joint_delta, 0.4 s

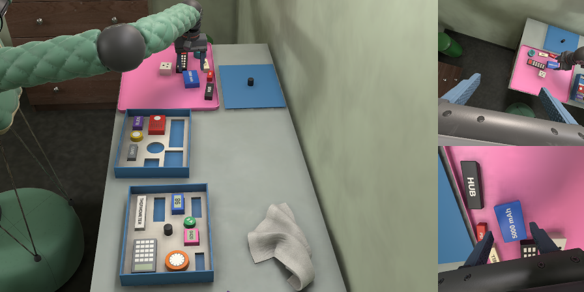R joints 108 20 -111 94 -73 75 158, 783 53 64, 0 0 -100, -100 -3 0, 68. L joints 137 68 -91 117 105 -103 50, 583 386 478, 43 0 -90, 0 -100 0, 110. Torso joints 545. Base. Camera 659 -1447 966, 12 75 -65, 99 -14 2

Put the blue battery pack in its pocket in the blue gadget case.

R500503499503499499500500 B500500500
